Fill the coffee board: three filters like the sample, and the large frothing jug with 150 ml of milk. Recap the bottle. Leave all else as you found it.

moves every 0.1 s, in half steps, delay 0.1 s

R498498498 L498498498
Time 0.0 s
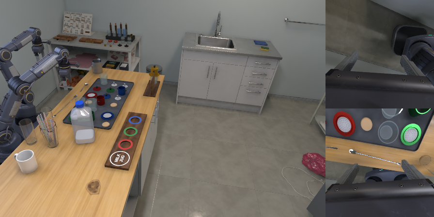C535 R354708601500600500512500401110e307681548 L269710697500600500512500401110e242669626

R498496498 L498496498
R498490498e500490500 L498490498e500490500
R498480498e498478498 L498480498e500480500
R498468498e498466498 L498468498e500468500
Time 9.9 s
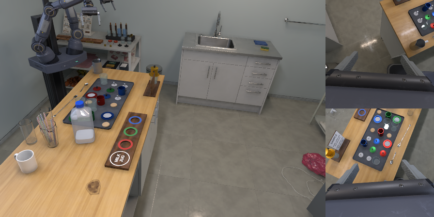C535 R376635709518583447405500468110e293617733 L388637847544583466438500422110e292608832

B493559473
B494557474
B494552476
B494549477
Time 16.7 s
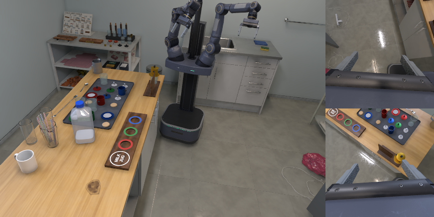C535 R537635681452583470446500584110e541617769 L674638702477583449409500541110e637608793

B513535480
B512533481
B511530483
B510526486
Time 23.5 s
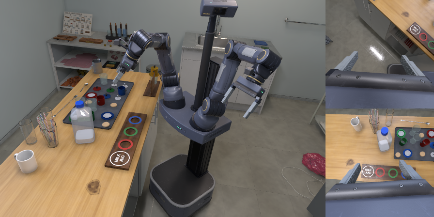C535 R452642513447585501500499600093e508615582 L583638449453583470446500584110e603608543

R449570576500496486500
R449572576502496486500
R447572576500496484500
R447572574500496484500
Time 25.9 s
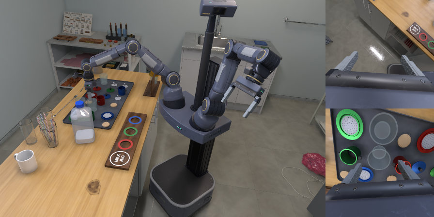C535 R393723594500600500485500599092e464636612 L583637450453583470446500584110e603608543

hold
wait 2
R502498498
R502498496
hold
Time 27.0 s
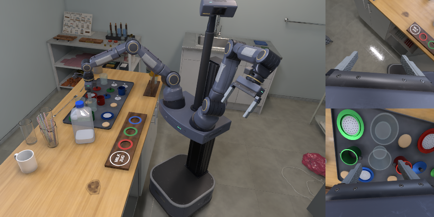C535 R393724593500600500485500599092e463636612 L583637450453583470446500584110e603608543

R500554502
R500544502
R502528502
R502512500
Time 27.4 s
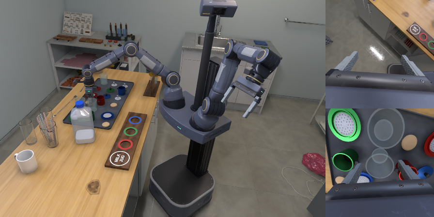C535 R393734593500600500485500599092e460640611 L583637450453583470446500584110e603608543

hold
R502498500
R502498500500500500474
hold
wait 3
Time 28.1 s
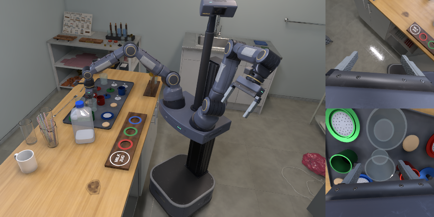C535 R393736593500600500485500599092e460640611 L583637450453583470446500584110e603608543

hold
R502496500
R502482500
R502462500
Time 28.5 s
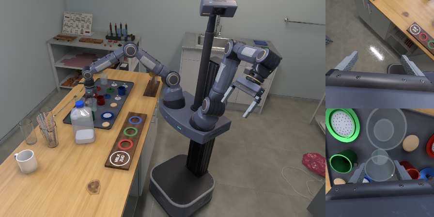C535 R393736593500600500485500599069e460640611 L583637450453583470446500584110e603608543

R506436497
R515424492
R540438472
R564464453
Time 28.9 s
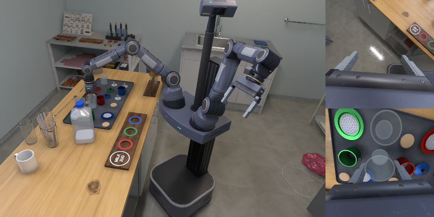C535 R394725592500600500485500599069e464636611 L583637450453583470446501584110e603608543

R584484437
R591490432500498500500
R593494432
R593496431
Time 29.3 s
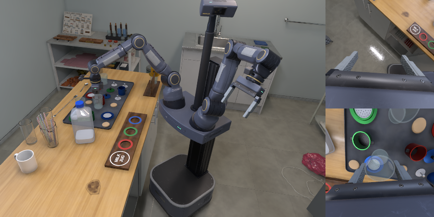C535 R409720581500600500484500599069e473626610 L583637450453583470446501584110e603608543

R593496431
R593496432
R593494431498498500500
R593494431
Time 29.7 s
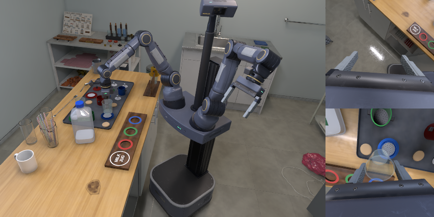C535 R428720566500600500484500599069e481620607 L583637450453583470446500584110e603608543

R591494432500498498500
R595496431
R593496432500498500500
R592496434
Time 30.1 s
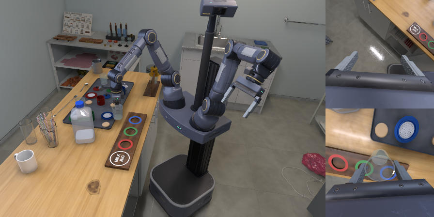C535 R447719552500600500483500598069e487617603 L583637450453583470446500584110e603608543

R584500439
R571506448
R544518469
R522526486
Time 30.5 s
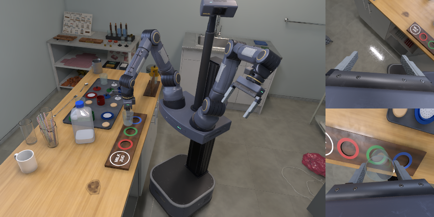C535 R464720539500600500482500598069e492616597 L583638450453583470446500584110e603608543

R506520499
hold
hold
hold
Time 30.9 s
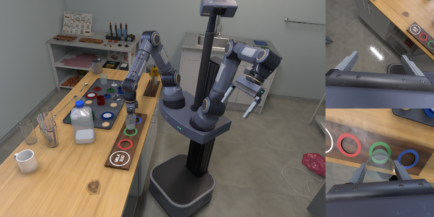C535 R466723537500600500482500598069e492617594 L583637450453583470446500584110e603608543

hold
hold
R500498504
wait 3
R500508502
R500520502
R500534504500498500500
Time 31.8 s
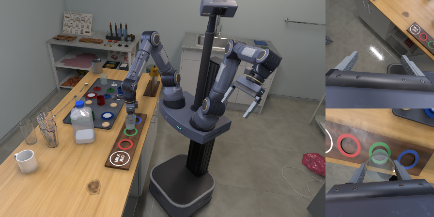C535 R466725537500600500482500598069e492617594 L583637450453583470446500584110e603608543

R500538502
R502534502
R502524502
R502514502
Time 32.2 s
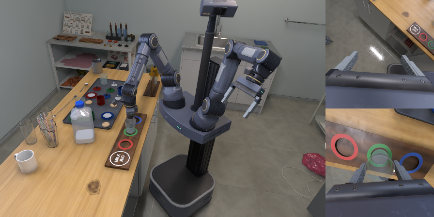C535 R466732537500600500481500598069e489619590 L583638450453583470446500584110e603608543

R502510502500500500515
R500506502
hold
hold
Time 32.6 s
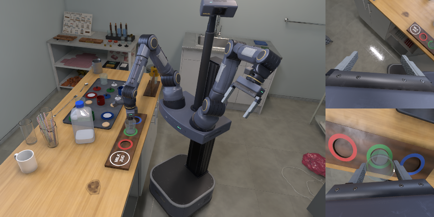C535 R466734537500600500481500598075e489620588 L583637450453583470446500584110e603608543

hold
hold
R502496502
R502482502
R502464502
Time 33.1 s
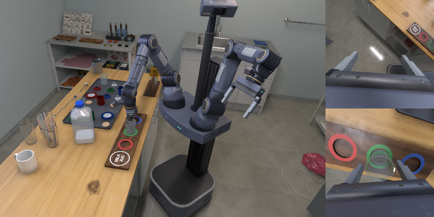C535 R466734537500600500481500598084e489620588 L583638450453583470446500584110e603608543

R500444502
R493436507500500500508
R469448521
R445472538500502500500
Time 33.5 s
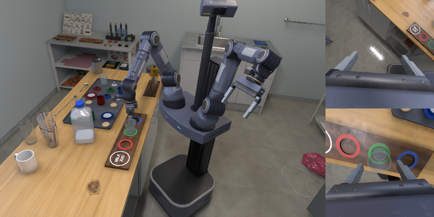C535 R465723538500600500481500598084e491617594 L583638450453583470446500584110e603608543

R419492551
R406500559500502500500
R400502565500502500500
R402502565500502500500
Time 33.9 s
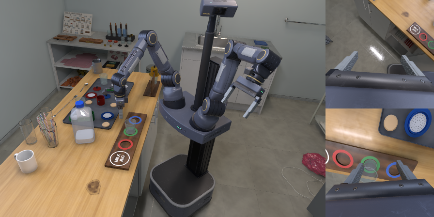C535 R448721548500600500482500598084e488618599 L583638450453583470446500584110e603608543

R402502565500502500500
R402502563
R402502565500502500500
R400502565
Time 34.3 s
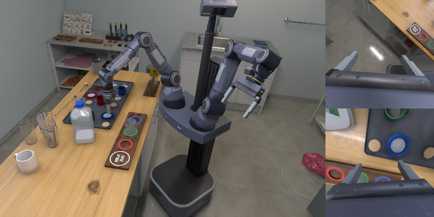C535 R427722561501600500483500599092e480622603 L583637450453583470446500584110e603608543

R402502563500502502500
R402502565500502502500
R404502563500502502500
R400502565
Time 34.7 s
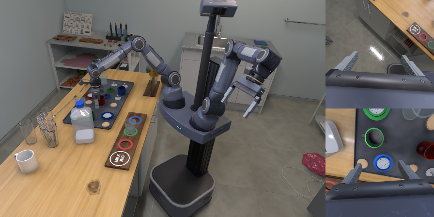C535 R407722574501600500485501599092e471628605 L583637450453583470446500584110e603608543

R400502563500502500500
R404502561500504500500
R404502559
R409500558
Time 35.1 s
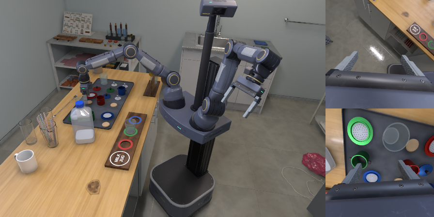C535 R386723587501600500487501599092e460641607 L583637450453583470446500584110e603608543

R430500544
R456498529
R478496514
R493496505502502502500
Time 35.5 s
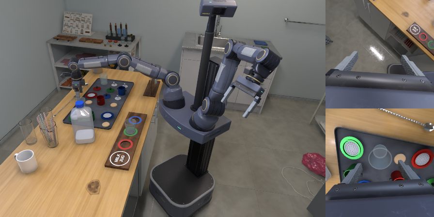C535 R373723595501600499487501599092e450658607 L583637450453583470446500584110e603608543

R500498500
hold
hold
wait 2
R504498500
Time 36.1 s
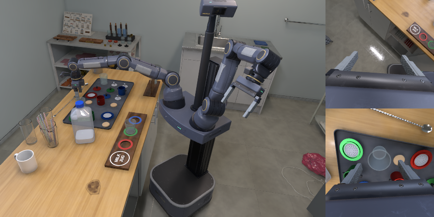C535 R372723595500600500488500599092e450660607 L583637450453583470446501584110e603608543

R504496498
hold
R504498500
hold
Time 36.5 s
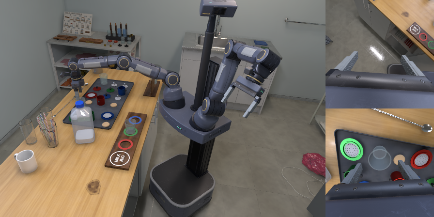C535 R373723595500600500488500599092e450659607 L583637450453583470446500584110e603608543

hold
R502512500
R502528500
R502546502
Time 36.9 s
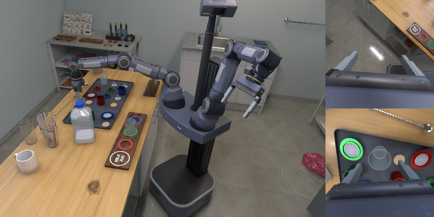C535 R373724595500600500488500599092e450659607 L583637450453583470446500584110e603608543

R502552502
R502544500
R502530500
R502512500
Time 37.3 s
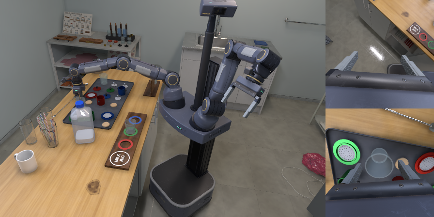C535 R373734595500600500488500599092e449662607 L583637450453583470446500584110e603608543

hold
hold
R502496500498500500474
hold
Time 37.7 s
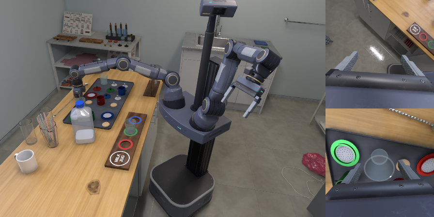C535 R373736595500600500488500599092e449662607 L583637450453583470446500584110e603608543

hold
hold
hold
hold
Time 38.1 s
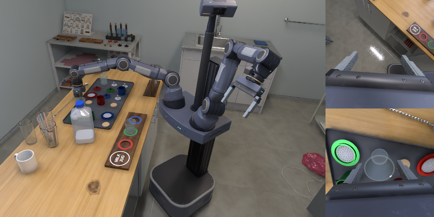C535 R373736595501600499488501599078e449662607 L583637450453583470446500584110e603608543

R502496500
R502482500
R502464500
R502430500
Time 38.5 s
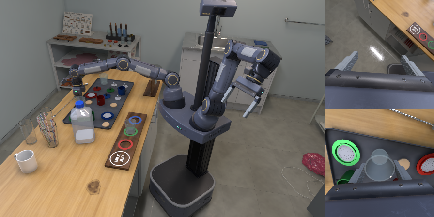C535 R373734595501600499488501599069e449662607 L583637450453583470446501584110e603608543

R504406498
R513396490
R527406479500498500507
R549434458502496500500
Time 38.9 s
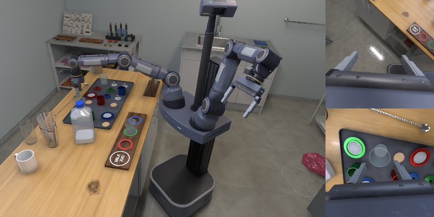C535 R374716593500600499488501599067e451657607 L583637450453583470446501584110e603608543

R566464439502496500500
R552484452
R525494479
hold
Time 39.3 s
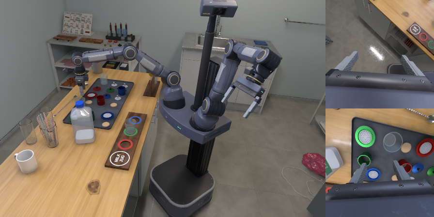C535 R384709584500600500485500599067e459642605 L583638450453583470446500584110e603608543

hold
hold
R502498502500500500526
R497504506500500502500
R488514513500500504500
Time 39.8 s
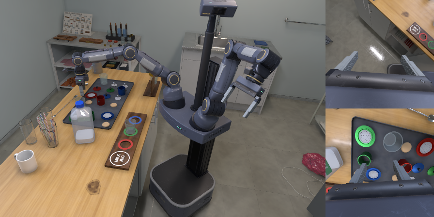C535 R384709584500600500485500599067e459642605 L583637450453583470446500584110e603608543

R477530525499502510500
R465542536498502514500
R461548542498502514500
R461546540498502514500
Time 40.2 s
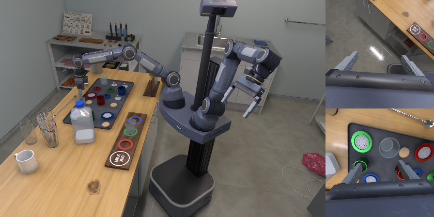C535 R379715588494600500486500599093e458644607 L583637450453583470446500584110e603608543

R470536531497502512500
R483522520497502508500
R493510509
hold
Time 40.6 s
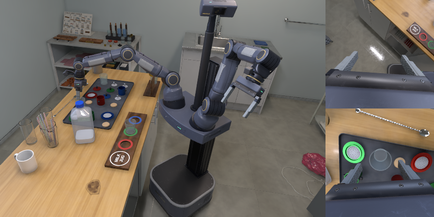C535 R373723595487599498488500599093e456647610 L583637450453583470446500584110e603608543

hold
hold
R502510500
R502526500
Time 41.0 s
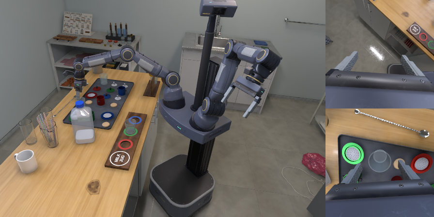C535 R372723595486599498488500599093e455647610 L583637450453583470446500584110e603608543

R500546500
R500552500
R500544500
R500528500
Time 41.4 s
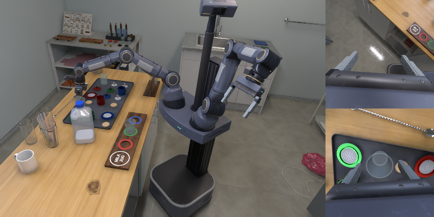C535 R372733595487599498488500599093e454650610 L583637450453583470446500584110e603608543

R502514500
hold
R502498500
R502496500502500502474
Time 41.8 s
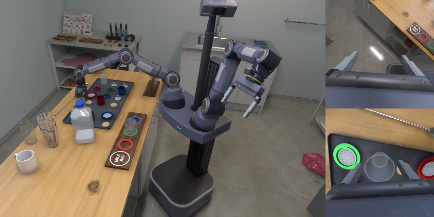C535 R372736595487599498488500599093e453652609 L583637450453583470446500584110e603608543

hold
R502496500500500500500
R502498500
hold
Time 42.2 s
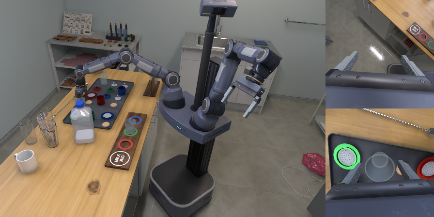C535 R372735595486599499488500599087e453652609 L583637450453583470446500584110e603608543

hold
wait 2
R502494500
R502480500
R502460500
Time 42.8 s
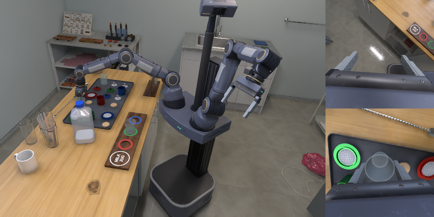C535 R372735595486599498488500599068e453652609 L583637450453583470446500584110e603608543

R502426498
R509404495
R527408477
R550434456
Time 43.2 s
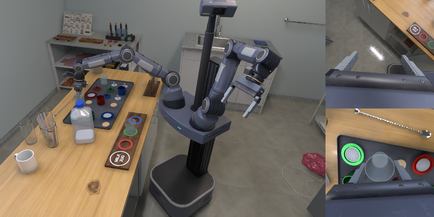C535 R372723594486599498488500599068e456647609 L583637450453583470446501584110e603608543

R570462434500498500500
R582484423
R586494418
R589496416
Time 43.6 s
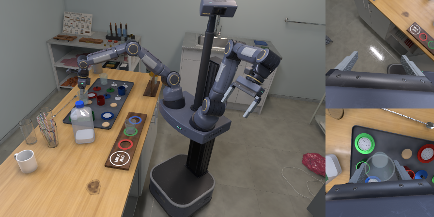C535 R384714582486599498487500599068e465635607 L583637450453583470446501584110e603608543

R586496420500498500500
R586496420
R584496419
R586496418
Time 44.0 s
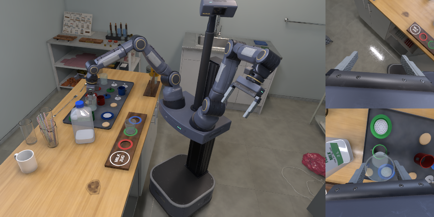C535 R402713565485599498486500599068e474626602 L583637450453583470446501584110e603608543

R584496419500498500500
R586496420
R584496421
R586496418498498498500
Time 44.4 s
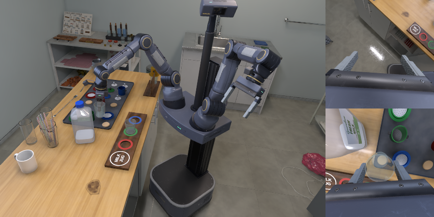C535 R419713548485599498486499599068e481622596 L583637450453583470446500584110e603608543

R586496418
R586496418
R584496419500498500500
R584496421
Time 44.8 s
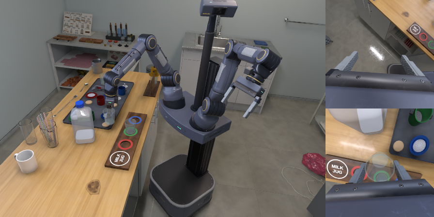C535 R437713531486599498485500599068e488621589 L583637450453583470446500584110e603608543

R586496420500498500500
R582500423
R570522434
R552546452
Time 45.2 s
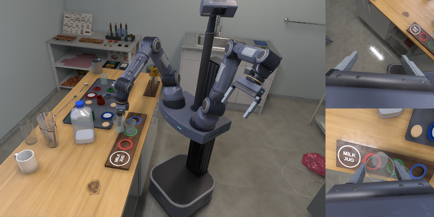C535 R454712514486599498484500599068e494621579 L583638450453583470446500584110e603608543

R529552473
R511542491
R502524502
hold
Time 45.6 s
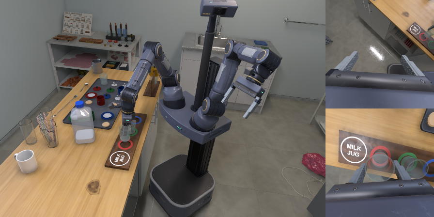C535 R462722507486599498484500599068e496625571 L583638449453583470446500584110e603608543

hold
R502496504500498500500
hold
hold
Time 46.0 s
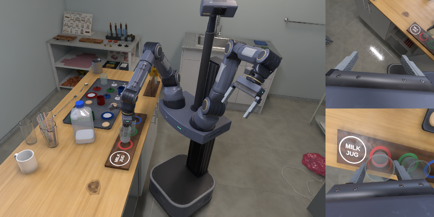C535 R462723507486599498483500599068e496625571 L583638450453583470446500584110e603608543

R500498502
hold
R500504502
R500514502
R500526504
R500536504
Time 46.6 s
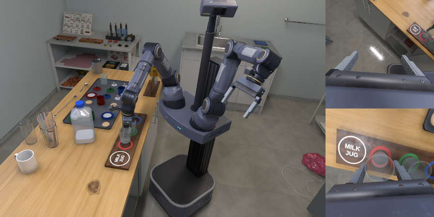C535 R461725507486599498483500598068e495626570 L583638450453583470446500584110e603608543

R500536504
R500528502
R502518502
R502514502
